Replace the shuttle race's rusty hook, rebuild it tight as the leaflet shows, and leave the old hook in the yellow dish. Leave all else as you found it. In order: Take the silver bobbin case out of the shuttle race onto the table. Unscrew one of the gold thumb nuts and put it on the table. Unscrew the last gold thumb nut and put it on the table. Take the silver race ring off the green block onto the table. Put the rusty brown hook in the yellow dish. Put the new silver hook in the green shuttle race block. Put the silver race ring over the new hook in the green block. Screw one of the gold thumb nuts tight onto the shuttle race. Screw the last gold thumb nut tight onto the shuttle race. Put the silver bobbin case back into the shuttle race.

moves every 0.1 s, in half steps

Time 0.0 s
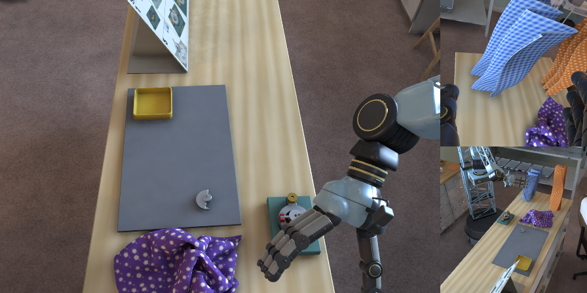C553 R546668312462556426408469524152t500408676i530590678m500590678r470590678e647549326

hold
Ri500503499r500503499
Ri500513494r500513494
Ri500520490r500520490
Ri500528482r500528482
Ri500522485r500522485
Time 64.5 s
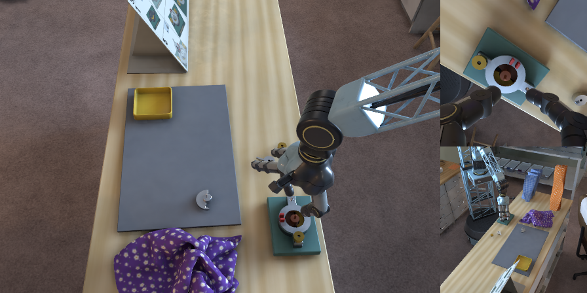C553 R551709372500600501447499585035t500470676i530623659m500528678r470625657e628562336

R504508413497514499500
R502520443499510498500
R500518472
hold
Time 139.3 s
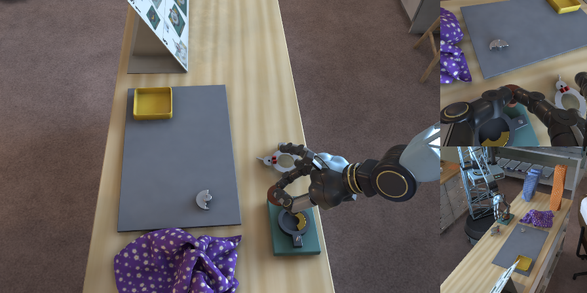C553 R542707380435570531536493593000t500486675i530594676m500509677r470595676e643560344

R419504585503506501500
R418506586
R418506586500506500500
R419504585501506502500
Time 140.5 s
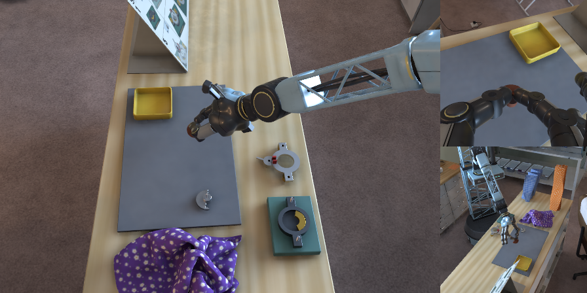C553 R491710435439570537545492589000t500486675i530594676m500509677r470595676e609592357

R441504559503504501500
R447504557
R449502552501504502500
R455502551e470564512
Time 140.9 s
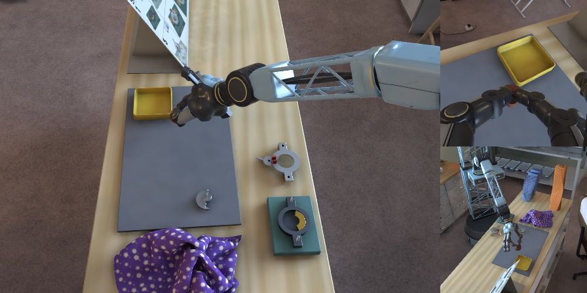C553 R480711446440570538547492588000t500486675i530594676m500509677r470595676e600606358

R455502546e473566513
R458502544501502502500e473566509
R461502541501504502500e472568507
R466504538
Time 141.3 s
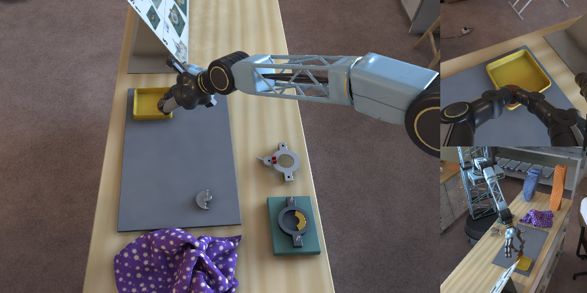C553 R470712457440570539549493587000t500486675i530594676m500509677r470595676e594621360

R469502534
R469500531501502502500
R478500522
hold
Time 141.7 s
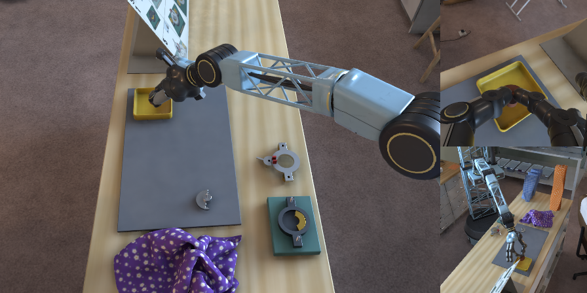C553 R464713463441570540550493586000t500486675i530594676m500509677r470595676e589637362

R499498503
hold
hold
hold
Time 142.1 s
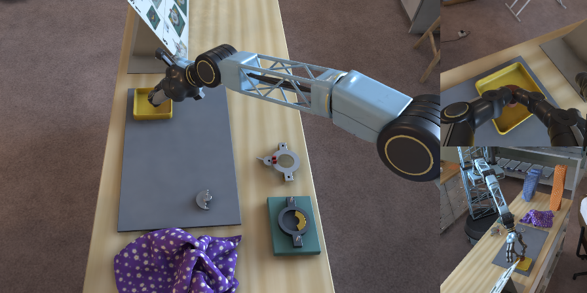C553 R464713464441570540550493586000t500486675i530594676m500509677r470595676e589637362

hold
R500496500
hold
hold
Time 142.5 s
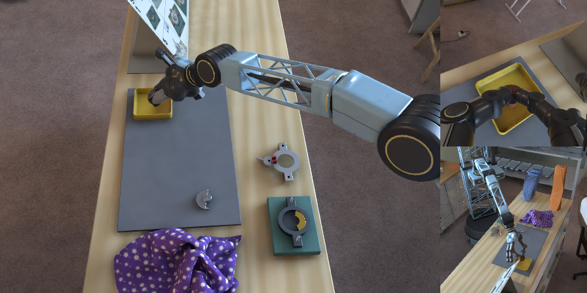C553 R464712464441570540550493586000t500486675i530594676m500509677r470595676e589637362

hold
R499524503
R498546505
R498554505
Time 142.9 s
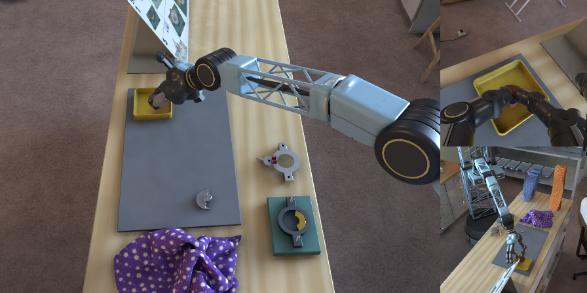C553 R463718464441570540550493586000t500486675i530594676m500509677r470595676e589641362

R498536504
R500520500
hold
hold
